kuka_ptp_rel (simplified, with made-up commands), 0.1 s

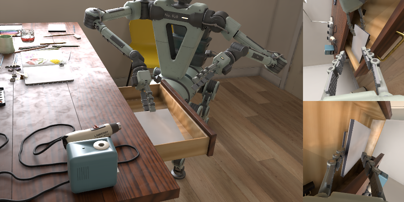R joints 89 20 -106 92 -132 32 -36, 669 121 703, 55 55 -63, 44 44 78, 51. L joints -5 63 13 129 73 -49 115, 549 266 815, 75 -46 -47, -59 -14 -80, 51. Torso joints 205. Camera 1718 560 1336, -82 -34 -46, -42 91 7

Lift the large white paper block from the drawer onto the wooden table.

R: PTP_REL {A1 -0.48, A2 -0.20, A3 1.36, A4 -0.54, A5 -1.80, A6 -0.46, A7 0.66}
R: GRIP(30.2)
L: PTP_REL {A1 0.73, A2 -3.05, A3 -2.43, A4 -1.09, A5 -2.83, A6 2.63, A7 0.81}
L: GRIP(46.7)
